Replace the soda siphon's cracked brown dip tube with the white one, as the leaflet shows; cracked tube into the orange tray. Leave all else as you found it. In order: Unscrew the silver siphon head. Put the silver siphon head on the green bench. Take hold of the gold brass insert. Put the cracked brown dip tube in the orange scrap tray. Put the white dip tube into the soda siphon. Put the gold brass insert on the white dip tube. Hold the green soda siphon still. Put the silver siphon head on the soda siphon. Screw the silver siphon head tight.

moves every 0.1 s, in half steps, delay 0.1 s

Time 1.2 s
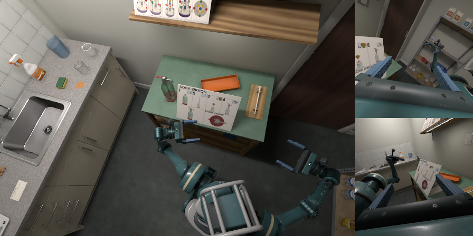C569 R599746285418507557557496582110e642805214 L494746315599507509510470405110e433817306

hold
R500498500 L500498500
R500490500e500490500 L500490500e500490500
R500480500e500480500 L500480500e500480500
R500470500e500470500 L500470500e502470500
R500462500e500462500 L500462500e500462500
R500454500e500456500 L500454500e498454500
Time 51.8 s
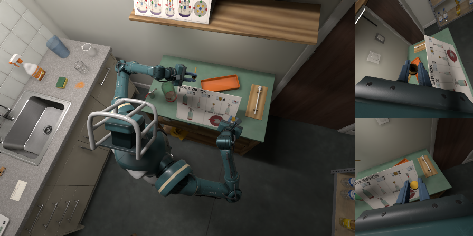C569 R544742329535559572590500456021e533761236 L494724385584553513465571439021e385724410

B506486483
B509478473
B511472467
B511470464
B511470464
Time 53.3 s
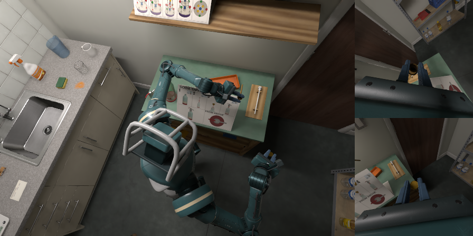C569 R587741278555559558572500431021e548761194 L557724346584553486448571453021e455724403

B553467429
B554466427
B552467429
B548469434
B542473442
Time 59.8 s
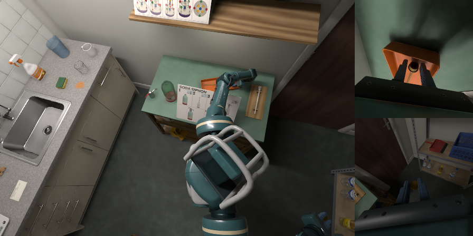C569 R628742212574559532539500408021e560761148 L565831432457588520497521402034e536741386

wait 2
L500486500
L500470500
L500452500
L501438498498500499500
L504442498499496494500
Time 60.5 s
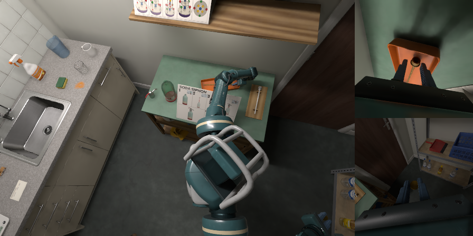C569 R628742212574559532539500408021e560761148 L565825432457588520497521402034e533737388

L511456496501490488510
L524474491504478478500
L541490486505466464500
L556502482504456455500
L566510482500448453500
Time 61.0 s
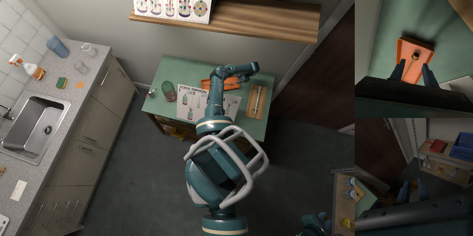C569 R628742212574559532539500408021e560761148 L569815431467593518512523403044e526730391

L574510481496444452500
L580508480493442452500
L587504481489438454500
L593502480484436458500
L594498478478438463500
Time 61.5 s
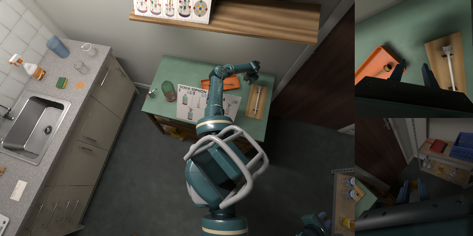C569 R628742212574559532539500408021e560761148 L591816425507600506569499428044e526730391

L591496479476442469500
L570496483480456477500
L547498488486472485500
L522498494493486492500
hold
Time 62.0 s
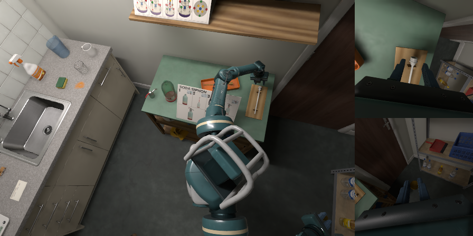C569 R628742212574559532539500408021e560761148 L612816419531595496590469469044e533736388

hold
hold
hold
L506514499501500498494
L508528499
L511542498502500501500
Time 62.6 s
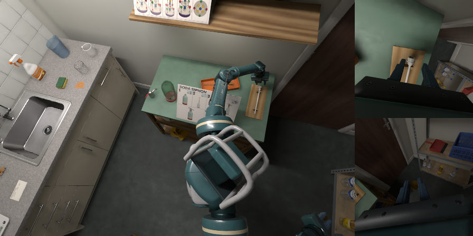C569 R628742212574559532539500408021e560761148 L613817419533594496590468472044e533736388

L510550500502500501497
L508546499
L507534500
L504522501
L502514501
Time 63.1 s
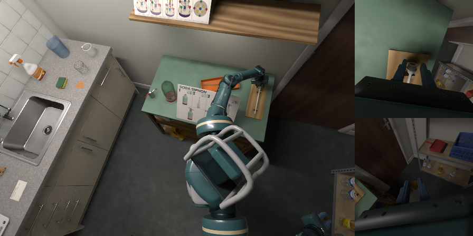C569 R628742212574559532539500408021e560761148 L616827419532595496590468471035e540744384

L500506500
hold
hold
L500500500501500498494
L500500500
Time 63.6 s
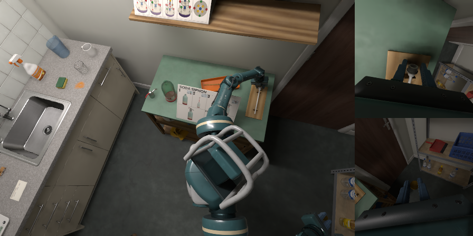C569 R628742212574559532539500408021e560761148 L616830419532595497590468471035e541745383

L500500500500500500494
hold
L500500500500500500494
hold
hold
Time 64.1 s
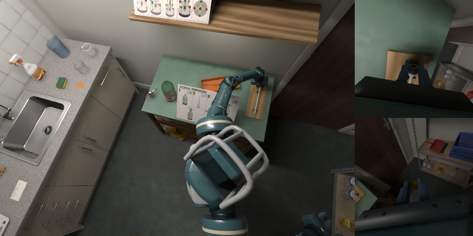C569 R628742212574559532539500408021e560761148 L616830419533594497590468471021e541745383

hold
L500492500500500500494
L500480500
L500466500e492472514
L498458499
L499454494
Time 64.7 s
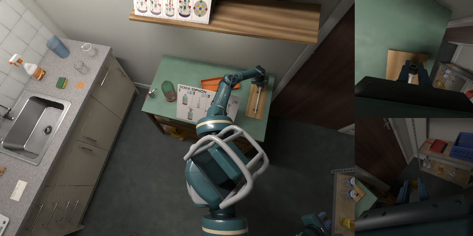C569 R628742212574559532539500408021e560761148 L616826419533594497590468471021e539742385

L501452486497504500500
L505444464494514498500
L506436439492524494500
L508432413490534490500
L508430396490540487500
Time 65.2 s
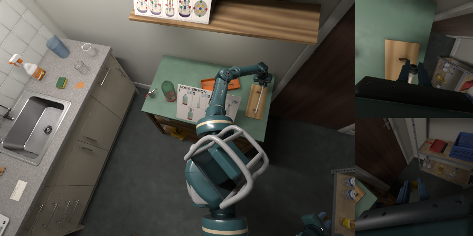C569 R628742212574559532539500408021e560761148 L616813413534594493588466466021e532733389

L509434389489544484500
L510434387487544480500
L510436387488542479500
L509434384490542477500
L509434384488542476500
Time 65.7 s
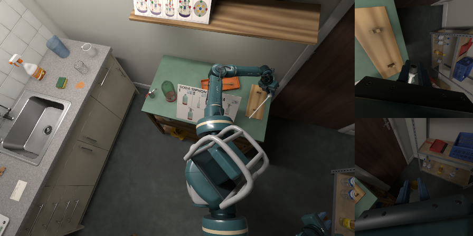C569 R628742212574559532539500408021e560761148 L618794385540587471563451440021e523726391

L510432387489540474500
L510432390492538471500
L509432389491538468500
L509430389492536467500
L510428390494534465500
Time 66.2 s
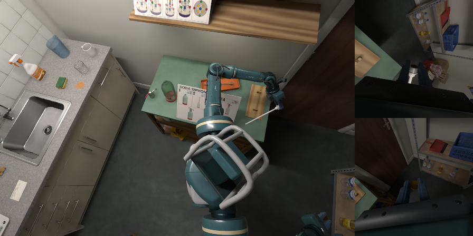C569 R628742212574559532539500408021e560761148 L620774352545571446519434428021e521724392

L509428392494532465500
L507430390492530464500
L508430393493528462500
L508426393494526461500
L508426393497524460500e544514491
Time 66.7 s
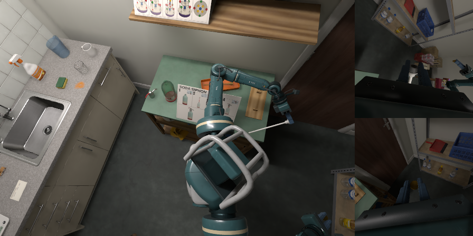C569 R628742212574559532539500408021e560761148 L622754322548552429474431433021e526726391

L507426395497522460500e552512487
L507426395497520460500e556514485
L505428396497518460500e564514478
L505432404497516460500
L504438415499512464500
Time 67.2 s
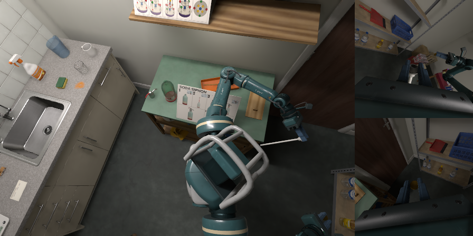C569 R628742212574559532539500408021e560761148 L623734293548532418437447443021e540730387

L503456440499508474500
L502474464498506486500
L502488484499502494500
hold
L498500499500500500500
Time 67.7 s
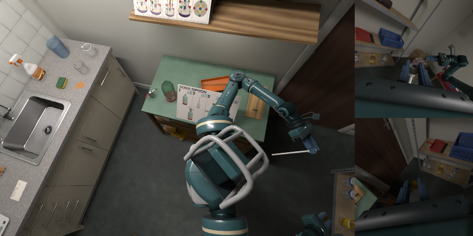C569 R628742212574559532539500408021e560761148 L624724279547521414424461448021e551731382

hold
B499500501
B494502507
B483506519
B471510534
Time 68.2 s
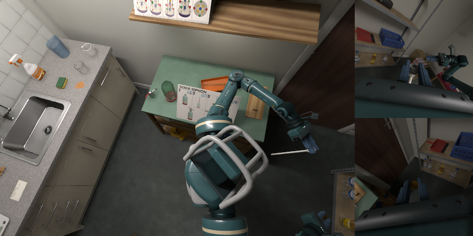C569 R628742214573559533541501409021e560761149 L622724280548521415425460447021e549731383

L493498505 B460513547
B451515556
B445517564
B441517569
B439517570
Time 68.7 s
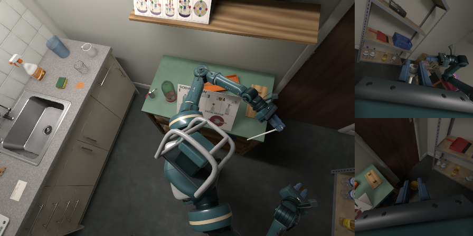C569 R611742242566559545556501417021e555761166 L594724306563521425435460435021e502731394

B439517569
B444517565
B450515559
B458513550
B469510537
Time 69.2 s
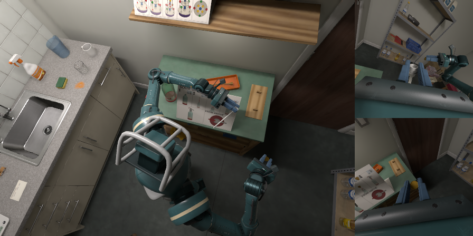C569 R578741275553559561575500434021e544761188 L545724334580521443454461421021e435731396

B480507524
B491503511
B498502504
B500505506
B498511512
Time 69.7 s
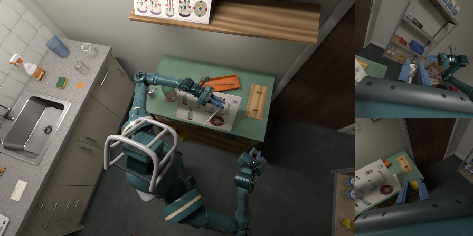C569 R567742285548559565580501441021e540761195 L529724340584521450460461417021e414731393

B495516519
B493521524
B492524528
B491527532
B490530536
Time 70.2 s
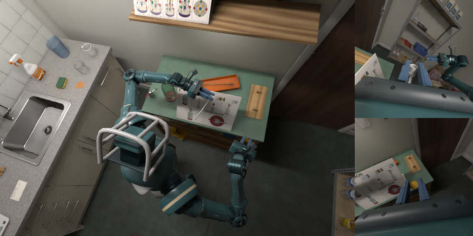C569 R556742303542559569585501448021e537761209 L514724354588521457468461414021e397731397

B490533539
B489534542
B488535544
B488536544
B488537544
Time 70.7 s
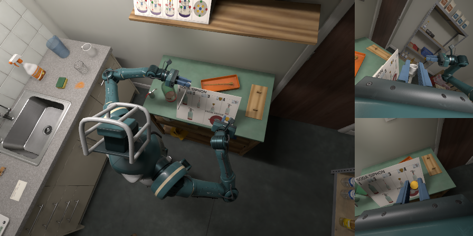C569 R536742330532559574592500460021e529761236 L486724375593521470480460410021e362731401

B488537543
B489535542
B489533540
B490531538
B491529535
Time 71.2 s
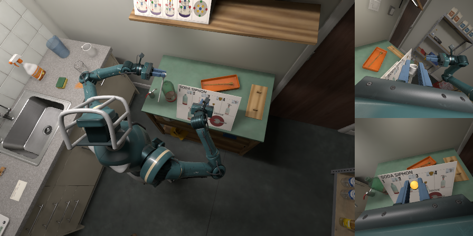C569 R504742360518559578597500477021e516761264 L447724395597521487496461408021e324731399

B492525531
B493522526
B495518521
B496513516
B497509511
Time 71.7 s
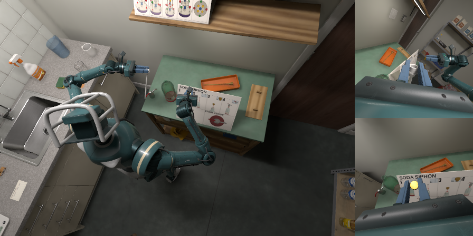C569 R483741374510559580599500487021e504761282 L423724404598521497505461408021e299731395

B499504505
hold
L502500500
hold
hold
